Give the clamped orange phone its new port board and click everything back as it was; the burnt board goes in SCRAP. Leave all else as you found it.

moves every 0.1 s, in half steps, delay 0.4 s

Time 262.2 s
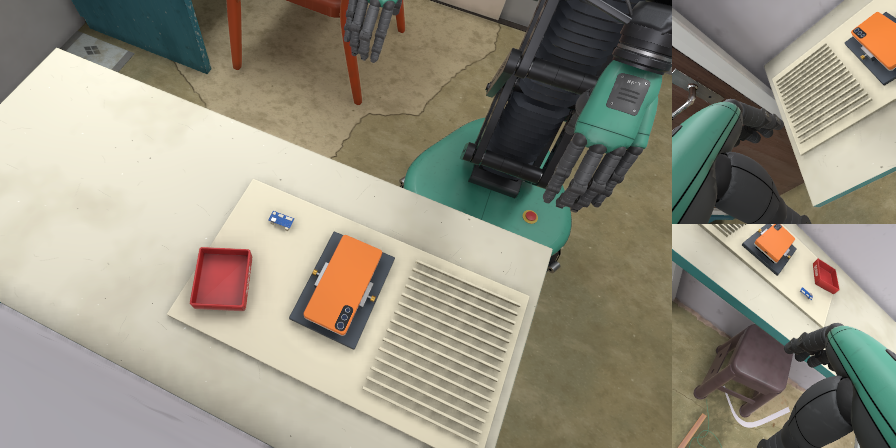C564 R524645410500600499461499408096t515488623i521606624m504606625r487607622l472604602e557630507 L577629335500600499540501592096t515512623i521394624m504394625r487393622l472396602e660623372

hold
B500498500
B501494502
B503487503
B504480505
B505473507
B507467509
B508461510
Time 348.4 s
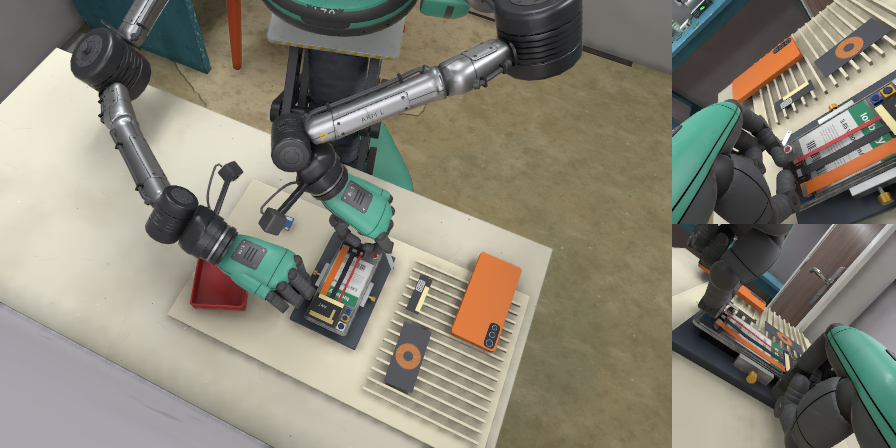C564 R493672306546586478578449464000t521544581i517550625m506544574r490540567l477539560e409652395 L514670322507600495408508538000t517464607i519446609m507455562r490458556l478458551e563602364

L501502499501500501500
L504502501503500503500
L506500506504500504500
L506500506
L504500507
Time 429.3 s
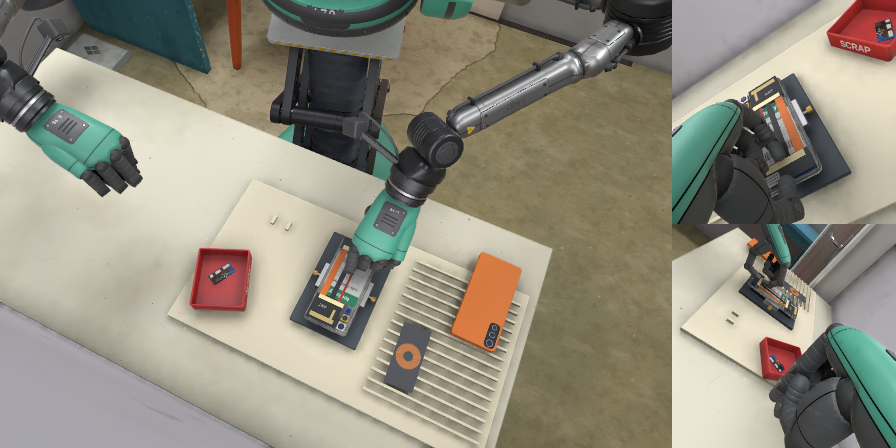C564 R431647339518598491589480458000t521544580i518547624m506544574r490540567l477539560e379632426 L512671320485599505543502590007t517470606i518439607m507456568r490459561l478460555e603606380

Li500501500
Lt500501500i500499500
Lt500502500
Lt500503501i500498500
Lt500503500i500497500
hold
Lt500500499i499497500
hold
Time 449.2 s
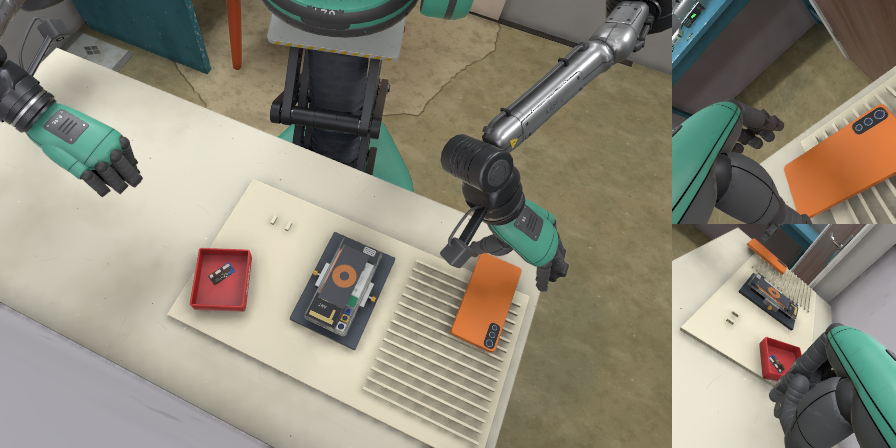C564 R431647339518598491589480458000t521544580i518547624m506544574r490540567l477539560e379632426 L565660310503600504410501543096t515511623i521395625m504396625r488398623l471401605e599598380

L500506500t500493502i500504501m500505500r500505500l500502501
L499524499i500505501r500506500
L499540499503500500500i500504500m500505500r500506500l500504502
L500546500503502500500i500499499m500504500r500504500e503528489
L500542500501502501500t500499500e506528492
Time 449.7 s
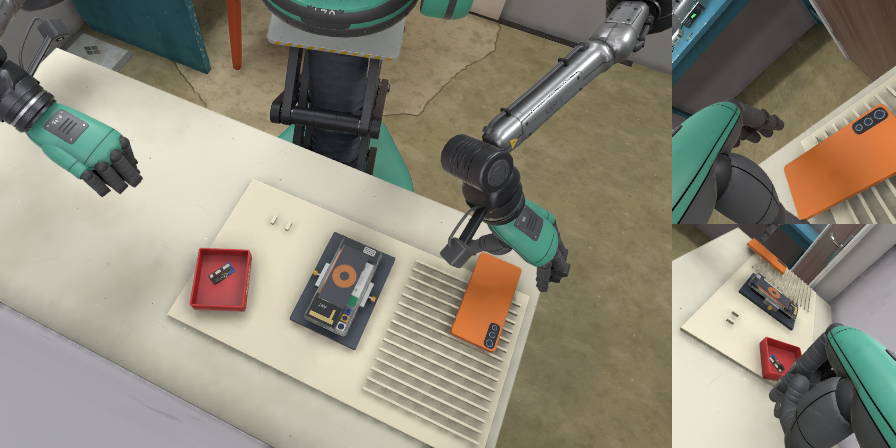C564 R431647339518598491589480458000t521544580i518547624m506544574r490540567l477539560e379632426 L565661310503600504410501543096t515510623i521397625m504395625r488394621l472397603e599598380

L501538501i500496498
L500528500i500496498
L500516500i500496498
Lt500497500i500493498m500501500
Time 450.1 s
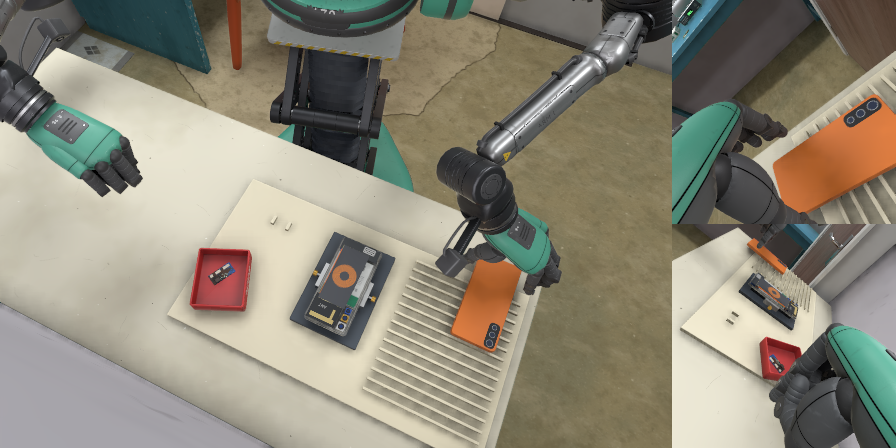C564 R431647339518598491589480458000t521544580i518547624m506544574r490540567l477539560e379632426 L565669310503600505410500544087t515505625i521405627m504401625r488401621l472404606e599603378

Lt500490501i500497499m500503500
Lt500483501i500501500m500505500
Lt501477500i500508501m500508500r500504500l500501500
Lt502467496i500514501m500511500r500506500l500502501
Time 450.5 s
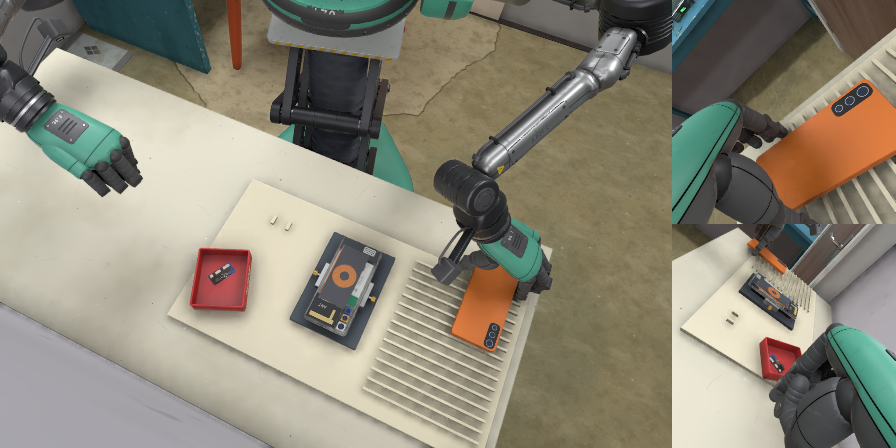C564 R431647339518598491589480458000t521544580i518547624m506544574r490540567l477539560e379632426 L565673310502600505410500544087t515504625i521405627m504401625r488401621l472404606e599604378

Lt502468494i500516500m500511499l500502501
Lt502467493i500518500m500511499r500503500
L500498500t502467492i500520498m500513499r500505500l500504501
L499496501t502466490i500523497m500518498r500509500l500507502
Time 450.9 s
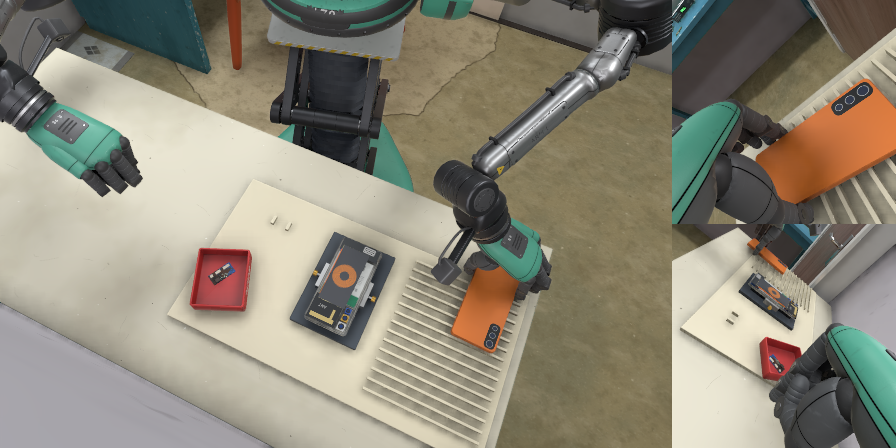C564 R431647339518598491589480458000t521544580i518547624m506544574r490540567l477539560e379632426 L565673310502600505410500544066t515489626i520408628m504408625r488404621l473406607e599604378

L500492500r500506501l500506501
L501488501
L501484501t501463490i500518499m500514499r500504500
L500480500
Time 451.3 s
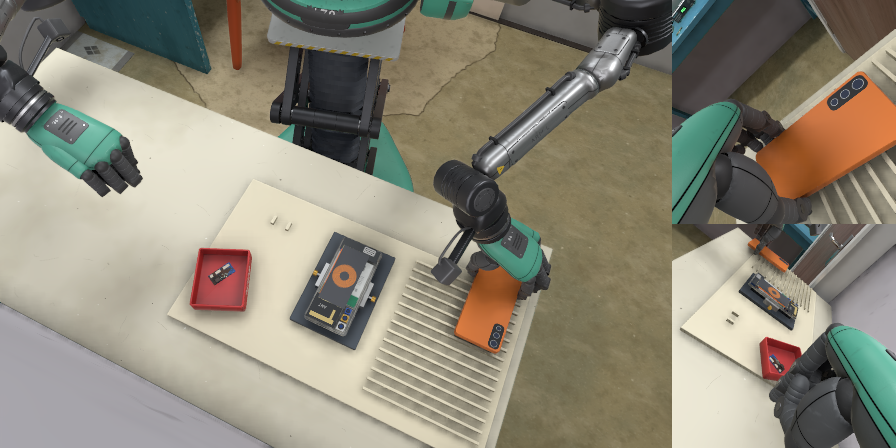C564 R431647339518598491589480458000t521544580i518547624m506544574r490540567l477539560e379632426 L565673310502600505410500544062t516486625i521410627m504409625r488408621l473410609e599604378

L500478500
L500478500
L500480500
L500488500
